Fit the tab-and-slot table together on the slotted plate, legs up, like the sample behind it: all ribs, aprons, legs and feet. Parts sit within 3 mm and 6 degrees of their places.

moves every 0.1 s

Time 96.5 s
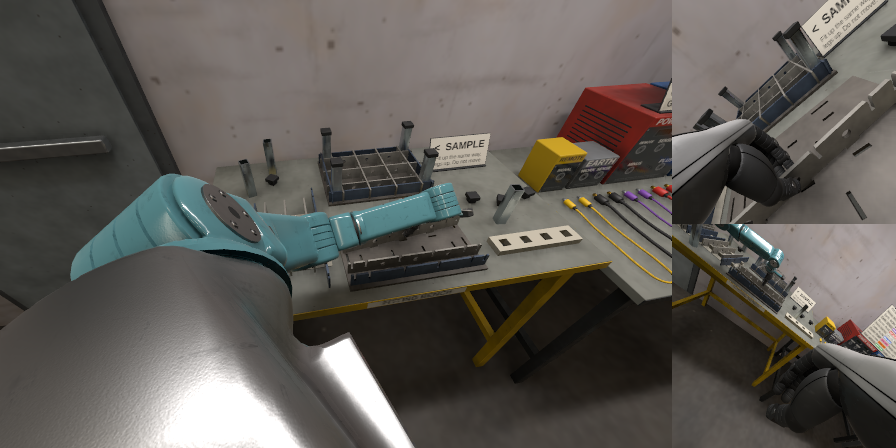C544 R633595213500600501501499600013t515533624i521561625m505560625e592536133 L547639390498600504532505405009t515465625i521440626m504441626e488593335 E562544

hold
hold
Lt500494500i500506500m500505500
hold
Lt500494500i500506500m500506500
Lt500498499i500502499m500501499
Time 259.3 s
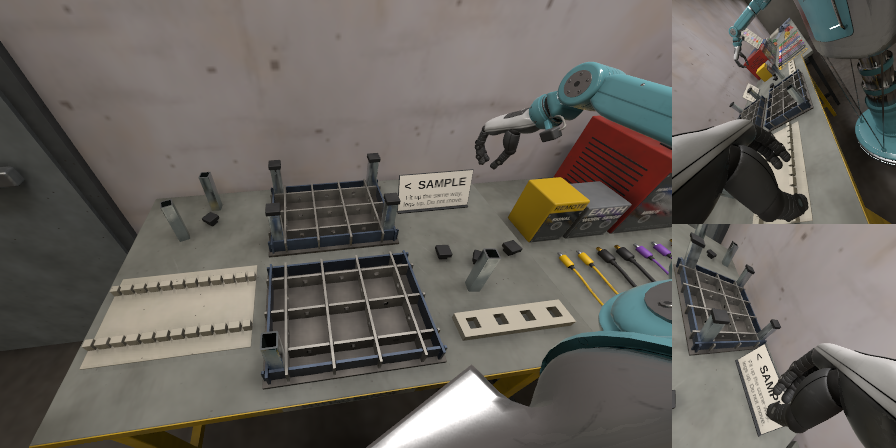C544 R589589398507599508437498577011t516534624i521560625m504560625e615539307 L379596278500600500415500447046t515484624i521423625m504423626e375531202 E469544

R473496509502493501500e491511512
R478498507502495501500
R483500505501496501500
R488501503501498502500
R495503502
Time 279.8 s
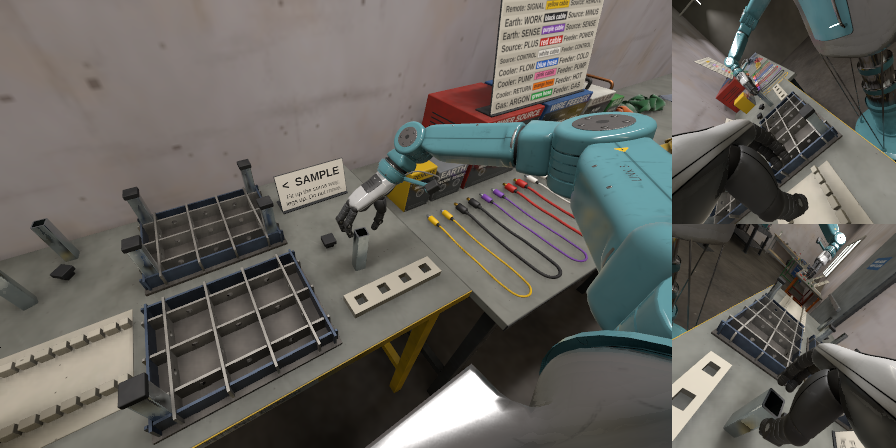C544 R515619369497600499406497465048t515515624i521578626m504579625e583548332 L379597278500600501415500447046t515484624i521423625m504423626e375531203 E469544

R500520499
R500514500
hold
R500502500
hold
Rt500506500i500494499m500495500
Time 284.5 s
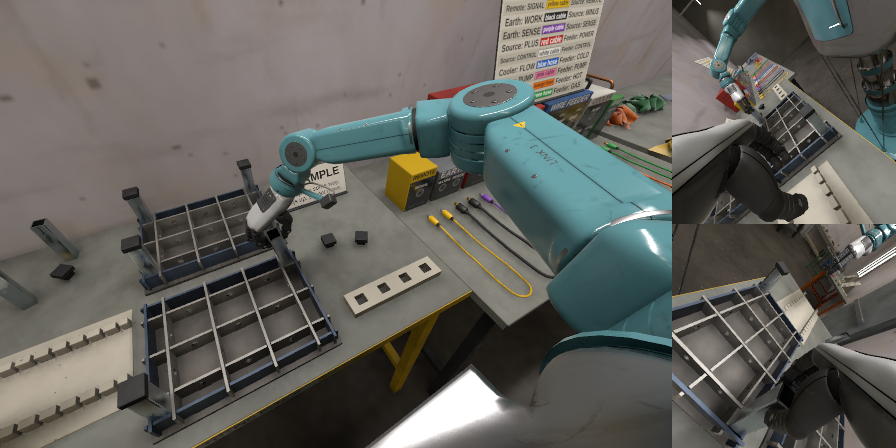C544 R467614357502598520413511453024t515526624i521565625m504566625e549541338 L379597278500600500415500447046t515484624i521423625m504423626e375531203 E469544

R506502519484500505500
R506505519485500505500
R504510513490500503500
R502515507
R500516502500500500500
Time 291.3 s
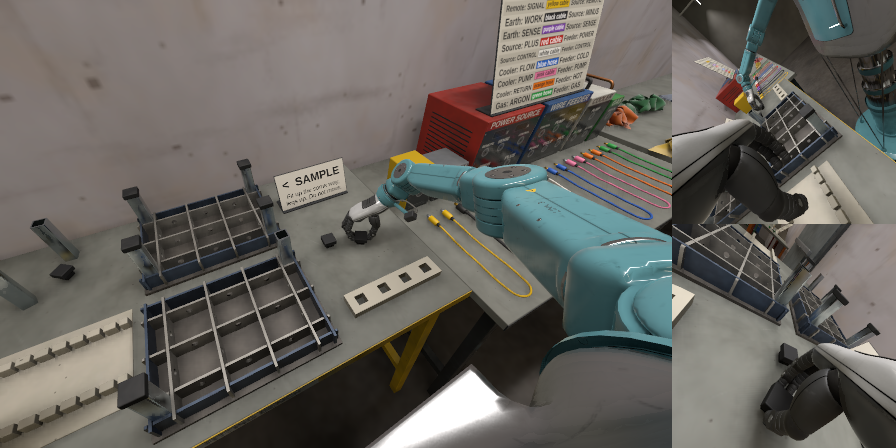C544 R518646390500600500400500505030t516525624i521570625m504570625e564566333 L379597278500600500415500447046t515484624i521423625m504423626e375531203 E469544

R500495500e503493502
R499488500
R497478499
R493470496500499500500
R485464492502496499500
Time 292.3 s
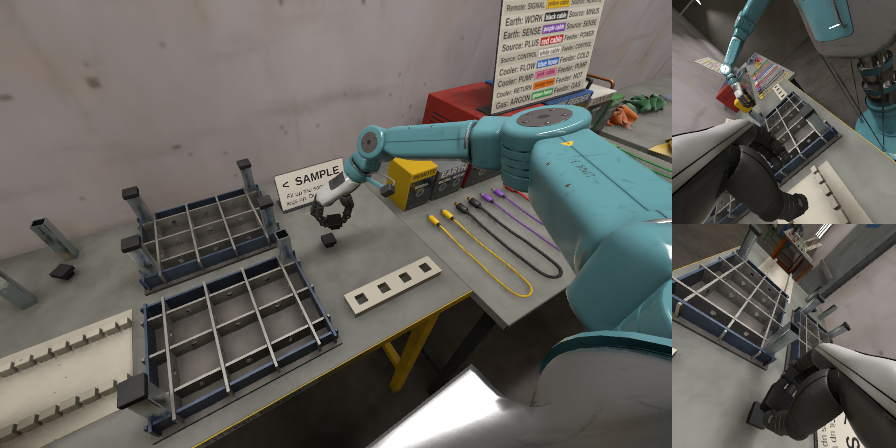C544 R497620379505599511402507482030t516524624i521570625m504570625e569547336 L379597278500600500415500447046t515484624i521423625m504423626e375531203 E469544

R457475478506486496500
R457476477505486496500
R457476477505486497500
R458476478505487497500e470483502
R464481481505488497500e471485501
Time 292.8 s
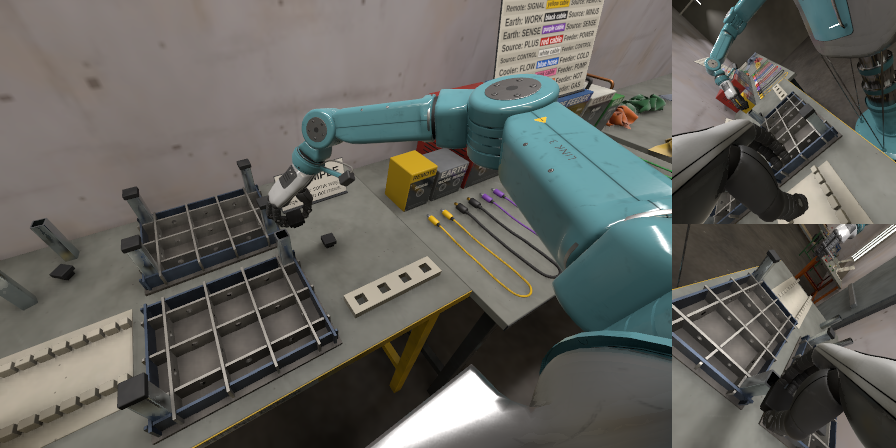C544 R475608367507597523410516460030t516524624i521570625m504570625e555539338 L379597278500600500415500447046t515484624i521423625m504423626e375531203 E469544

R471488485504490497500e475488499
R483498491e483498500
R492505496501498500500
hold
hold
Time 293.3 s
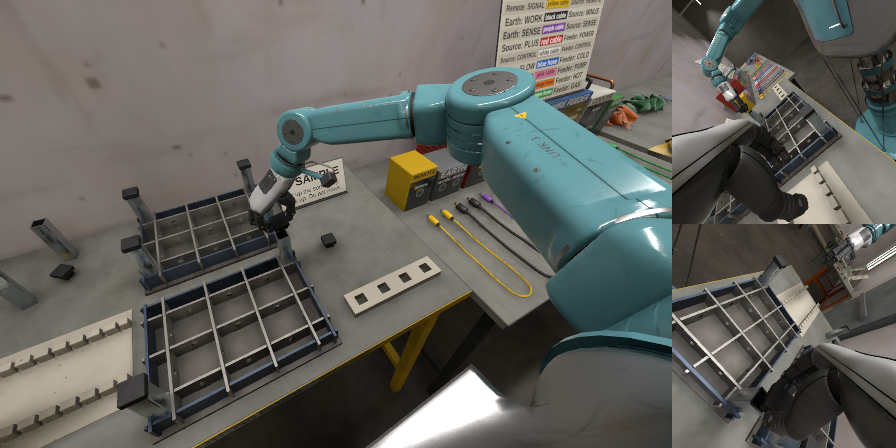C544 R469607364507596527413519454030t516524624i521570625m504570625e547537338 L379597278500600500415500447046t515484624i521423625m504423626e375531203 E469544

R500500500
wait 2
R500507500
R500512499501500500500
R500511497
R499506495
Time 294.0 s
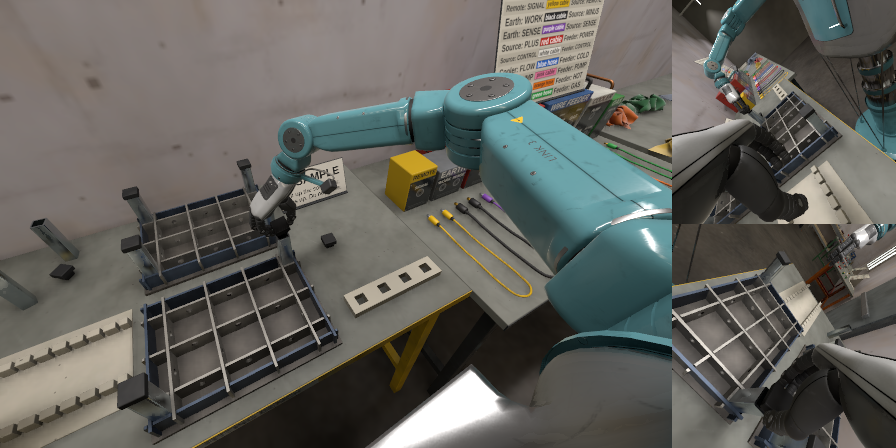C544 R469611363507596527413520454030t516524624i521570625m504570625e547539338 L379597278500600500415500447046t515484624i521423625m504423626e375531203 E469544

R499503494
R498501494499500500500
R499500498493500502500
R501501503485500504500
R503504508482500505500
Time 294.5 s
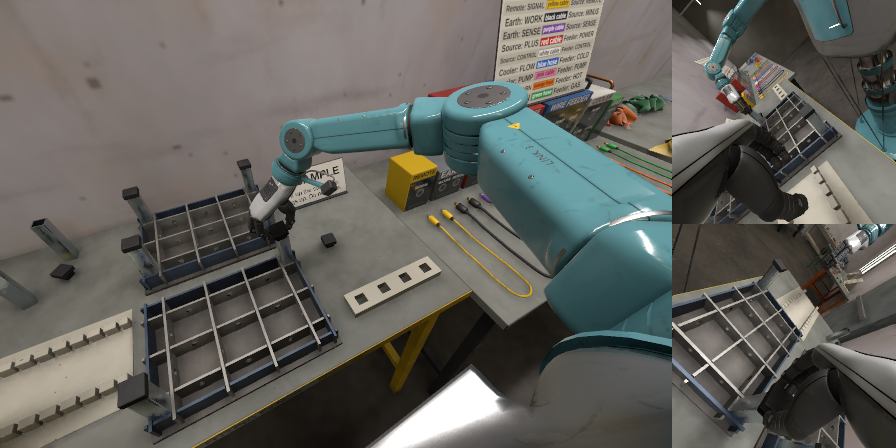C544 R468612362505598517413513453030t516524624i521569625m504570625e547543338 L379597278500600501415500447046t515484624i521423625m504423626e375531203 E469544

R502506509483500505500
R501507506489500504500
R501507503
R501506501
R500505501
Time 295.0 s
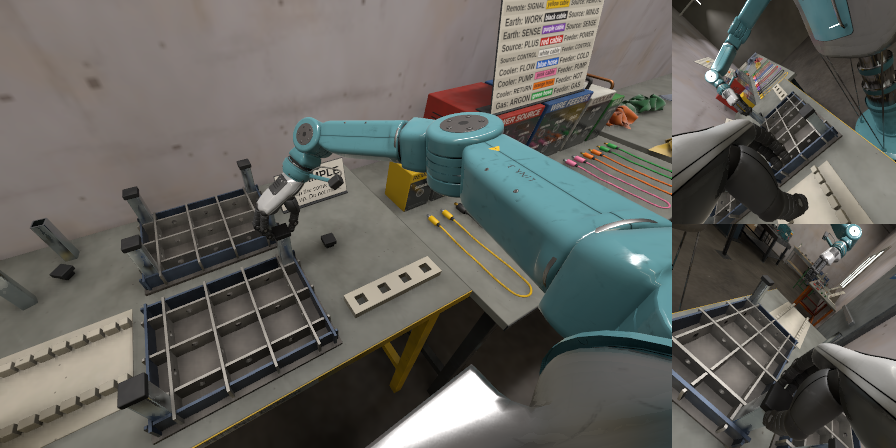C544 R469615364500600501413500451030t515524624i521569625m504570625e543550337 L379597278500600500415500447046t515484624i521423625m504423626e375531203 E469544

R500503501
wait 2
Rt500512497i500492498m500496499
Rt500499500i500499500m500499500
Ri500501500m500501500
Rt500499500i500502500m500502500
Rt500499500i500502500m500503500
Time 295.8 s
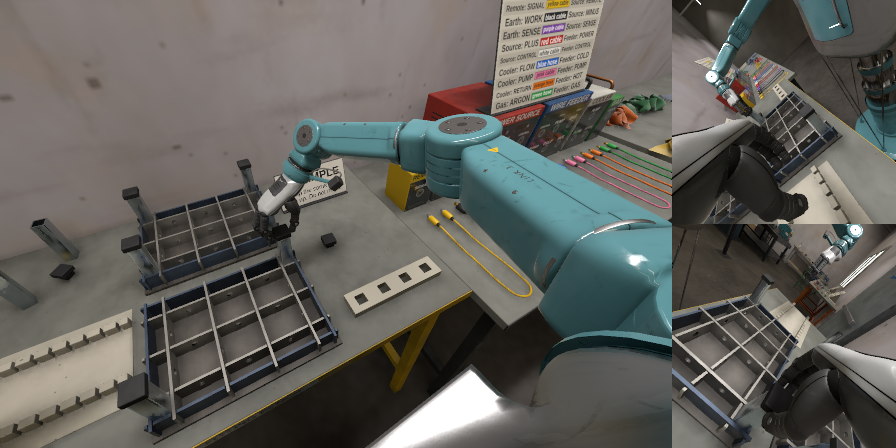C544 R469616364500600501413500451035t515522624i521572625m504572625e543550337 L379597278500600500415500447046t515484624i521423625m504423626e375531203 E469544

Rt500498500i500503500m500503500
Rt500492500i500508500m500508500
Rt500492500i500508500
hold
hold
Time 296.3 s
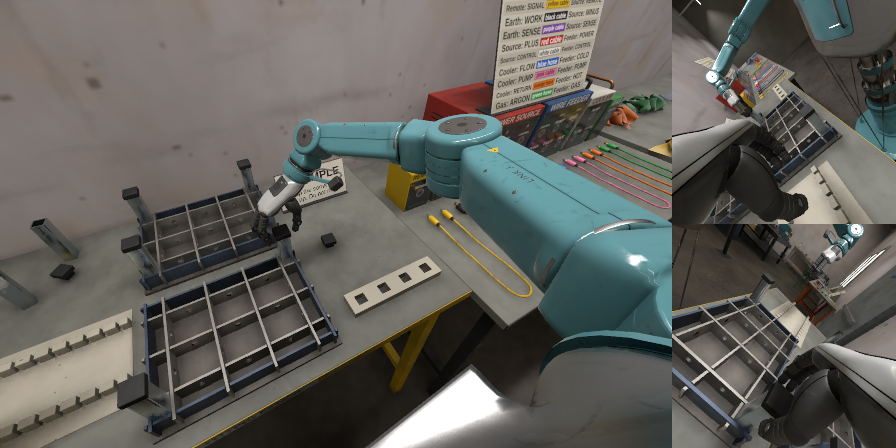C544 R469616364500600501413500451051t515513624i521580625m504580625e543550337 L379597278500600500415500447046t515484624i521423625m504423626e375531203 E469544

hold
hold
R500497500
R500492500
R503483500
R509472499e515481503
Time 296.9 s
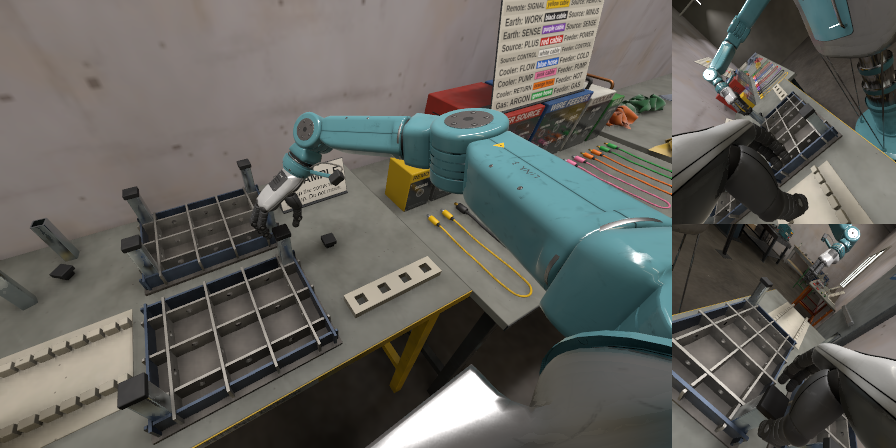C544 R470611364500600501413500452052t515513624i521580625m504580625e544549337 L379597278500600500415500447046t515484624i521423625m504423626e375531203 E469544

R520469498e526477503
R535474497499499500500
R545481496499498500500
R550487496
R552492496499498499500
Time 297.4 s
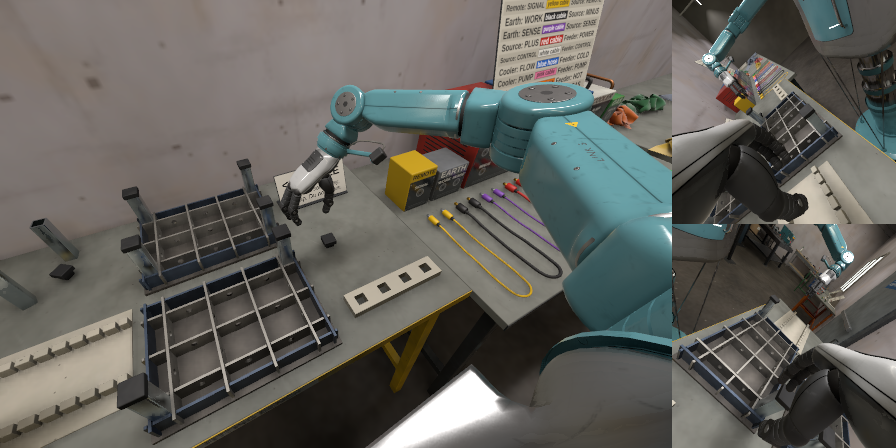C544 R490600362500600501413500450052t515513624i521580625m504580625e564541338 L379597278500600501415500447046t515484624i521423625m504423626e375531203 E469544

R552493496
R549493496e538495489
R544494496499499500500e535495487
R535495497499498500500
R523498498
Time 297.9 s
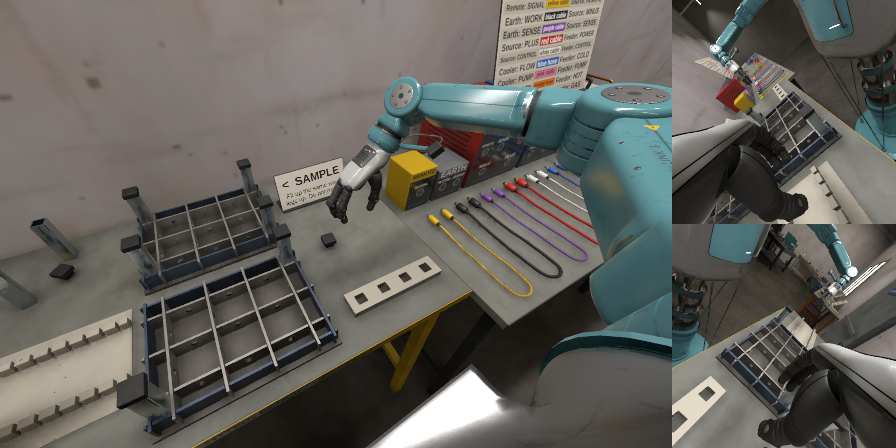C544 R512596361499600500415500448052t515513624i521580625m504580625e584539332 L379596278500600500415500447046t515484624i521423625m504423626e375531203 E469544

R512499499
hold
hold
hold
hold
B501501494
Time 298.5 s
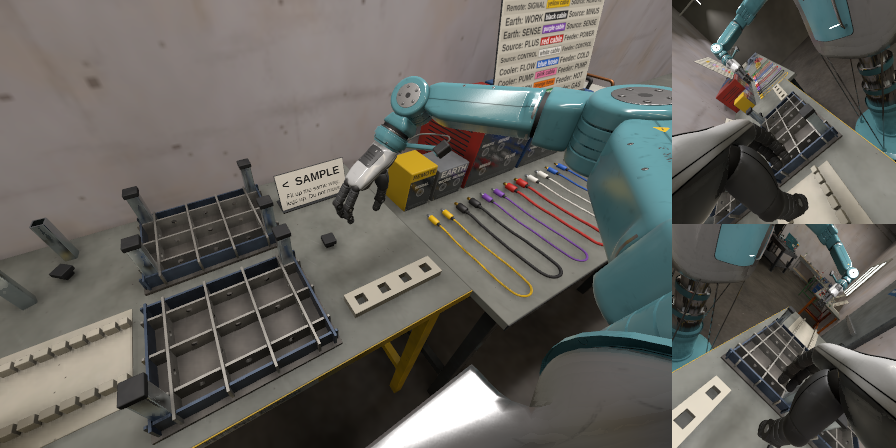C544 R514597361500600500415500448052t515513624i521580625m504580625e586539331 L379596278500600500415500447046t515484624i521423625m504423626e375531202 E469544

B502503485
B504505474
B505507463
B507508454
B508509445
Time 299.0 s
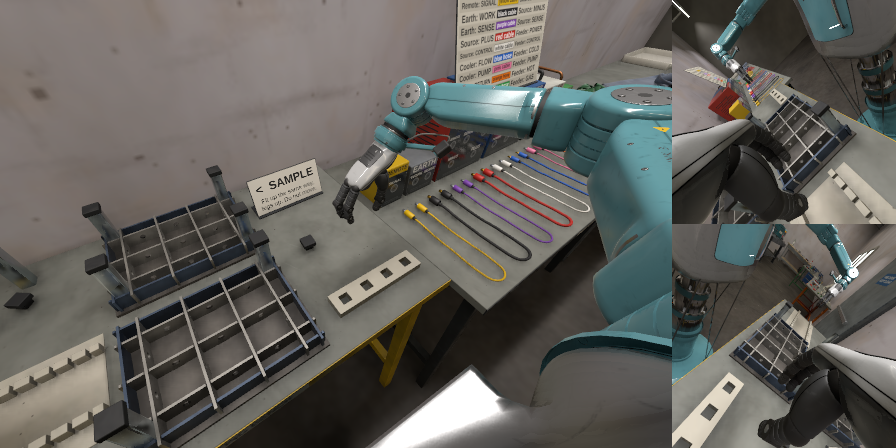C544 R514596361500600500415500448052t515513624i521580625m504580625e584539333 L379596278500600501415500447046t515484624i521423625m504423626e376531200 E469544

B509511438
B510512432
B511513427
B512513424
B512513422
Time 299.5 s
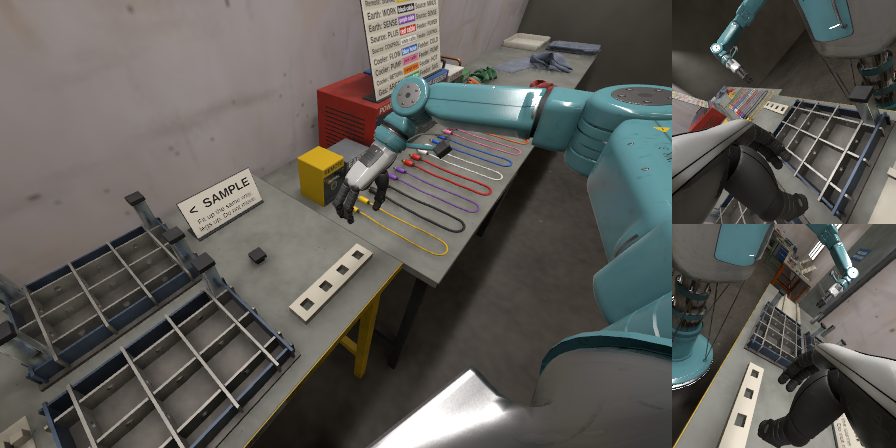C544 R514596361500600500415500448052t515513624i521580625m504580625e584539333 L379596278500600500415500447046t515484624i521423625m504423626e377531199 E469544

B512513422
B512513424
B511513427
B510512431
B509511437
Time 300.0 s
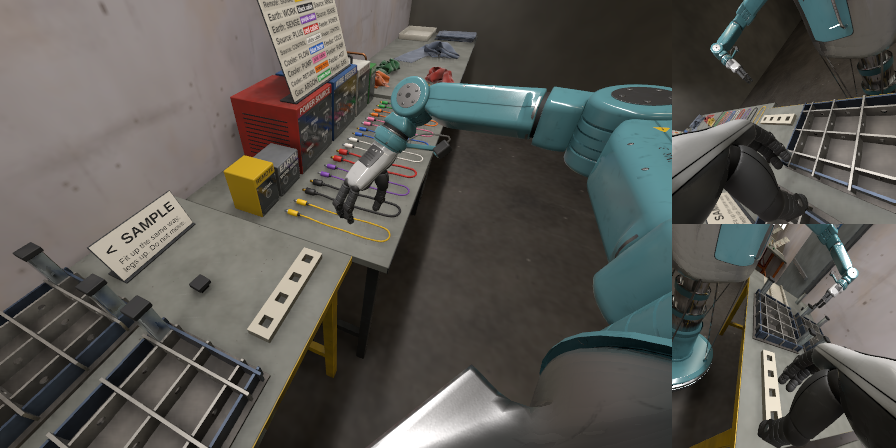C544 R514597361500600500415500448052t515513624i521580625m504580625e584539333 L379596278500600500415500447046t515484624i521423625m504423626e377531199 E469544

B508510444
B507508453
B506507462
B504505472
B502503482
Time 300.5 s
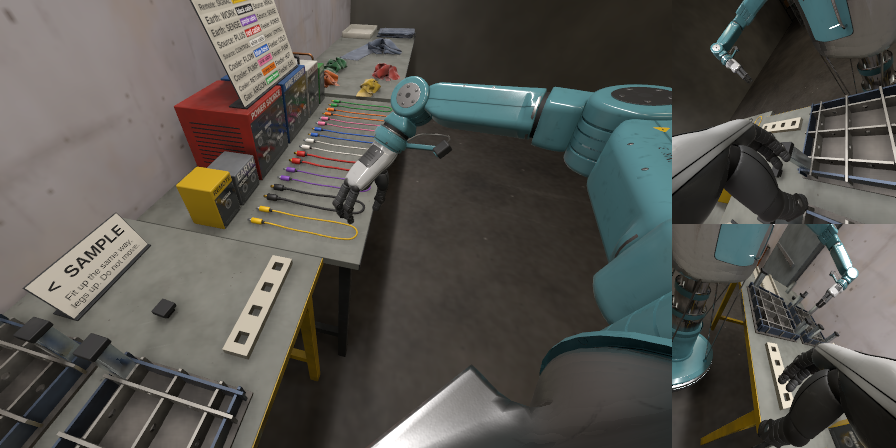C544 R514597361500600500415500448052t515513624i521580625m504580625e585539331 L379596278500600500415500447046t515484624i521423625m504423626e376531202 E469544

hold
hold
hold
hold
hold
E502500
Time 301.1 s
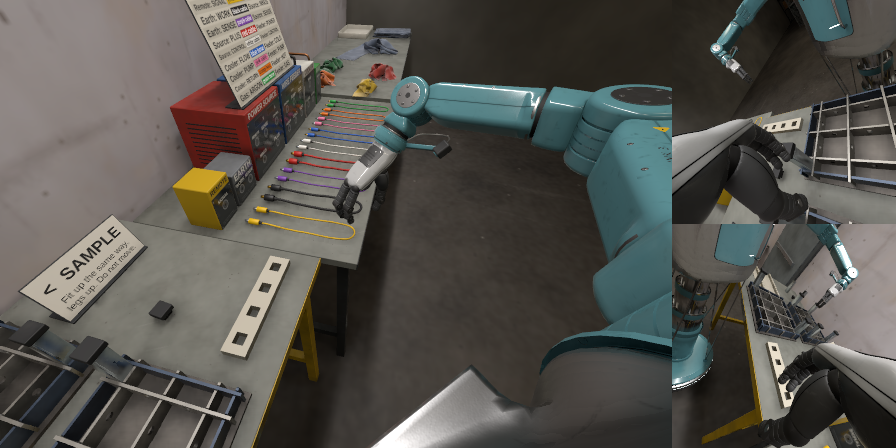C544 R514597361500600500415500448052t515513624i521580625m504580625e586539331 L379596278500600500415500447046t515484624i521423625m504423626e375531203 E469544

E515500
E539500
E570500
E600500
E626500
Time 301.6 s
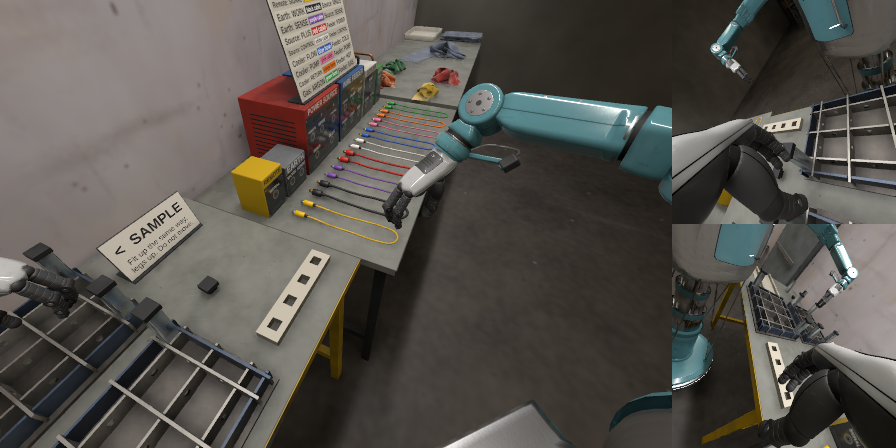C544 R539597356500600500406500465052t515513624i521580625m504580625e603539313 L391596301500600501407500464046t515484624i521423625m504423626e372531227 E480544

E645500
E654500
E654500
E644500
E625500
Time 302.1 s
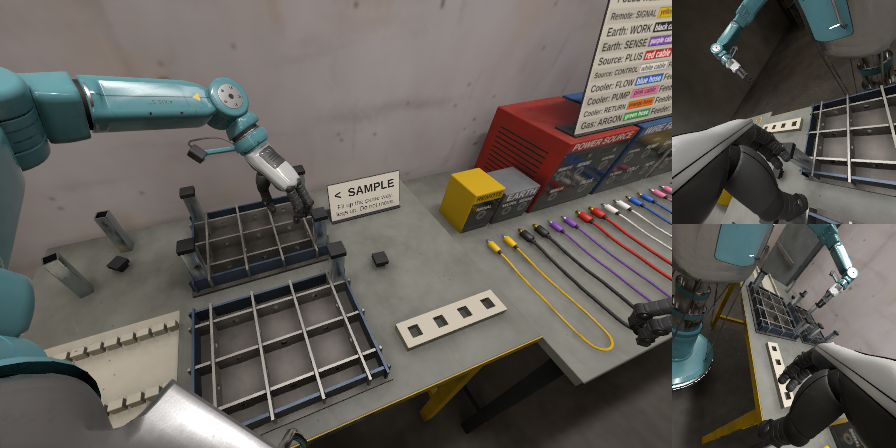C544 R621597283500600500413500549052t515513624i521580625m504580625e630539206 L484596361500600500412500548046t515484624i521423625m504423626e416531327 E530544

E598500
E565500
hold
hold
hold
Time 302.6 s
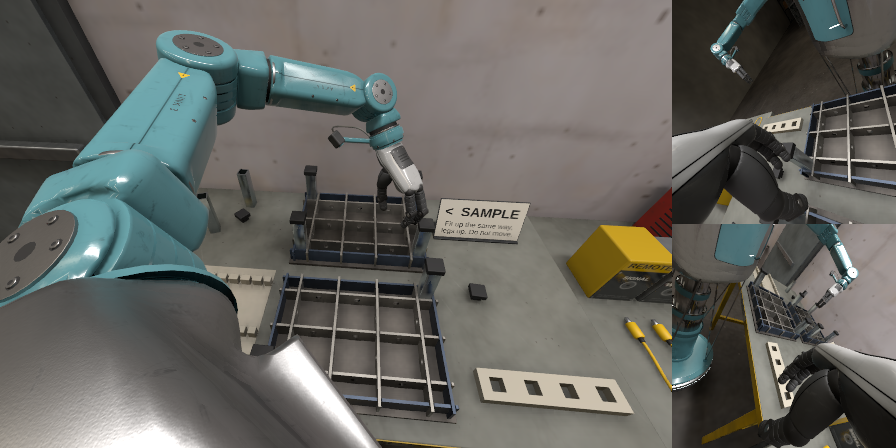C544 R632597238500600500435500576052t515513624i521580625m504580625e614539163 L531596359500600500435500576046t515484624i521423625m504423626e455531352 E551544

hold
hold
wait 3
L502501499499499499500
L504502496498498497500
L506504494496497494500
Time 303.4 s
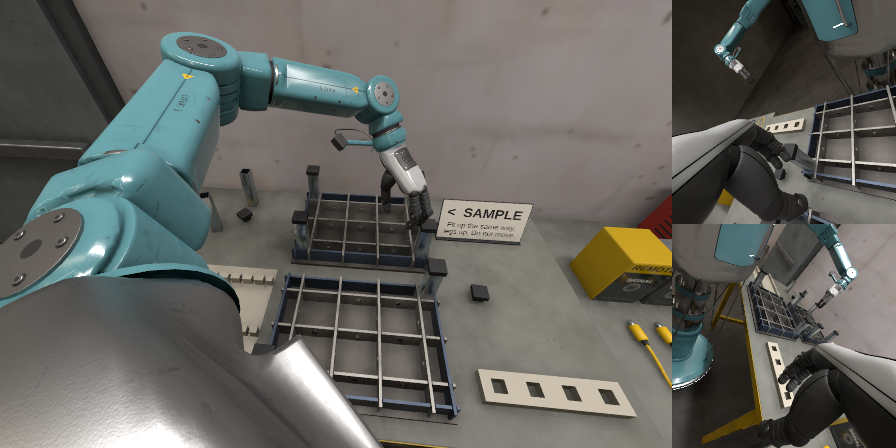C544 R632597237500600500436500577052t515513624i521580625m504580625e613539162 L533597358503600498434503575046t515484624i521423625m504423626e456531352 E551544

L508505492495496491500
L510505492493494489500e490516500
L512504492492492488500e486521499
L511504494492490487500e484520498
L510502497492487486500e480518496
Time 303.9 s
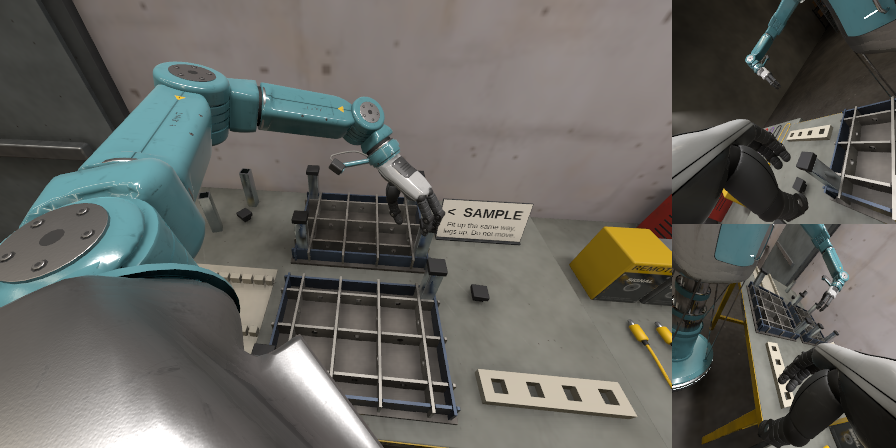C544 R632596237500600500436500577052t515513624i521580625m504580625e613539162 L539599354525596488427526564046t515484624i521423625m504423626e450540352 E551544

L508499502492484485500e478518495
L505498508492482485500e475517493
L501497515493480486500e475514492
L495496521495477488500e472511490
L489496526496475490500e470507488
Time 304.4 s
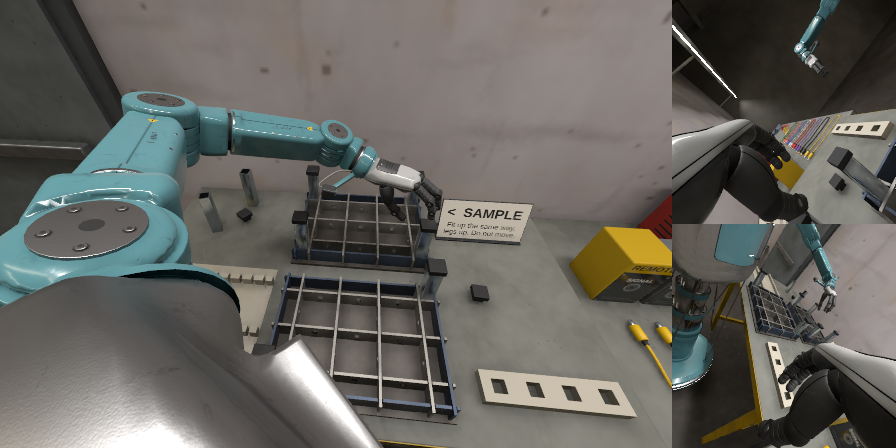C544 R632597237500600500436500577052t515513624i521580625m504580625e613539162 L541597360549587490420549535046t515484624i521423625m504423626e438547348 E551544

L484495530497474492500e470503487
L479495534499474495500e472497487
L474496536501474498500e473492486
L470496535502475500500e476488487
L468496533502476503500e479485488
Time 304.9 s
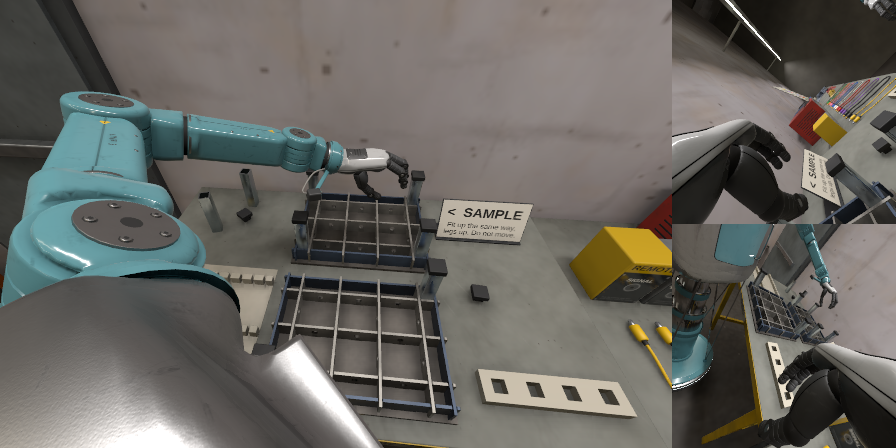C544 R632596237500600500436500577052t515513624i521580625m504580625e614539162 L527595380553583517417555493046t515484624i521423625m504423626e423545341 E551544

L468495530503477505500e483482489
L470495526504479506500
L471496522504482508500
L474496517504485509500
L477496514504486511500
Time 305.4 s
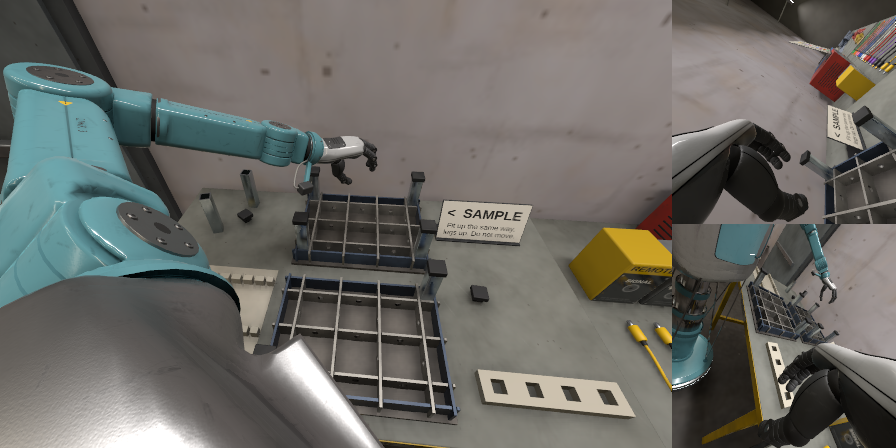C544 R633598238500600500436500577052t515513624i521580625m504580625e614539162 L512593392533586538417546468046t515484624i521423625m504423626e417536336 E551544

L481496510503488510500e501475497
L485497507502491509500
L489498504502493508500
L491497503502494507500
L493499501502496505500
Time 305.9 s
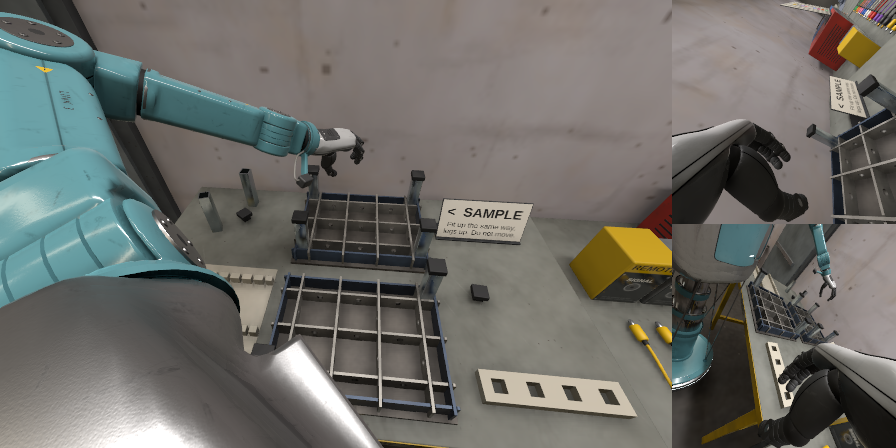C544 R632596237500600500436500577052t515513624i521580625m504580625e613539162 L504591395514588545417535457046t515484624i521423625m504423626e418525335 E551544

L495500501501497504500
L497500500
hold
L500500500501500501500
hold
